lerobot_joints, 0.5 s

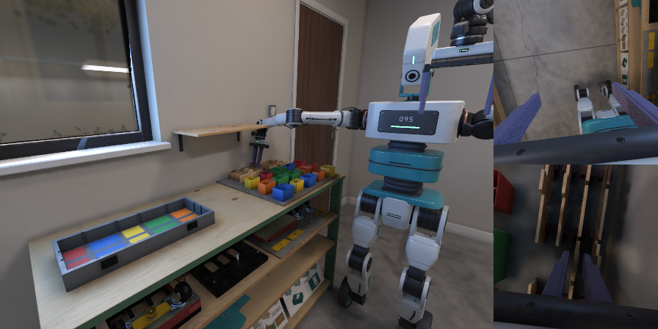R joints 95 42 101 69 -85 -83 -112, 253 -745 58, 26 0 -97, -1 -100 0, 24. L joints 152 23 -124 80 -36 100 -136, 414 150 413, 0 0 -100, 0 -100 0, 128. Torso joints 387. Base. Camera 1298 193 443, -69 -67 -26, -69 72 -2
{"right_j1.pos": 95.5, "right_j2.pos": 41.7, "right_j3.pos": 100.9, "right_j4.pos": 69.4, "right_j5.pos": -85.0, "right_j6.pos": -83.3, "right_j7.pos": -111.7, "right_grip.pos": 19, "left_j1.pos": 152.2, "left_j2.pos": 22.8, "left_j3.pos": -123.7, "left_j4.pos": 79.8, "left_j5.pos": -35.9, "left_j6.pos": 99.9, "left_j7.pos": -135.8, "left_grip.pos": 100, "t1.pos": 386.6, "forward.pos": 0.0, "left.pos": 0.0, "turn_left.pos": 0.0}

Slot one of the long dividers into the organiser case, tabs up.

{"right_j1.pos": 95.1, "right_j2.pos": 41.8, "right_j3.pos": 101.2, "right_j4.pos": 69.2, "right_j5.pos": -84.9, "right_j6.pos": -83.1, "right_j7.pos": -111.7, "right_grip.pos": 0, "left_j1.pos": 152.2, "left_j2.pos": 22.8, "left_j3.pos": -123.7, "left_j4.pos": 79.7, "left_j5.pos": -35.9, "left_j6.pos": 99.9, "left_j7.pos": -135.8, "left_grip.pos": 100, "t1.pos": 386.5, "forward.pos": 0.0, "left.pos": 0.0, "turn_left.pos": 0.0}
